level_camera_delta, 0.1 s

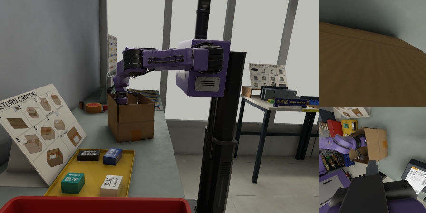R -198 169 1329, 6 71 -70, -32 68 66, 0. L -198 373 1127, 0 100 0, -40 1 91, 57. Base. Camera 438, 1 25 97, 100 -5 0

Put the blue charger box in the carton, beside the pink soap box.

R500500500 L500487500 B500500500
